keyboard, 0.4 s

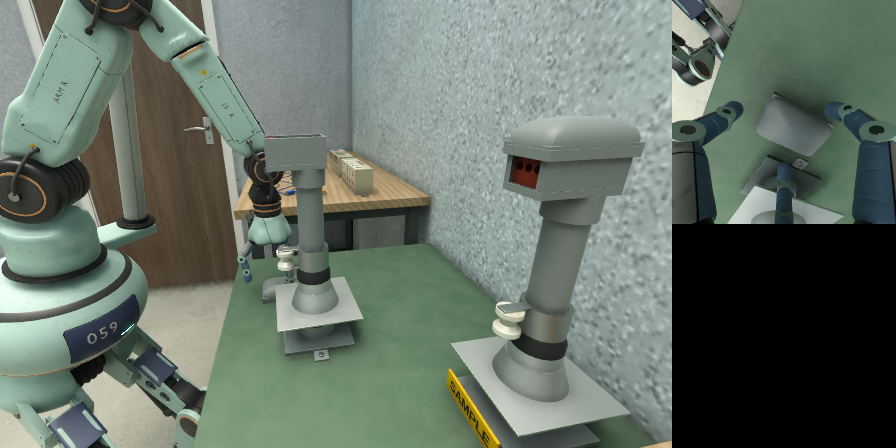R -154 364 652, 0 100 0, 98 0 20, 102, tips 0 -59 147, 51 30 147, -51 30 146. Base. Camera 418, -1 35 94, 100 2 0

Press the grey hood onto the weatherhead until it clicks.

> f30
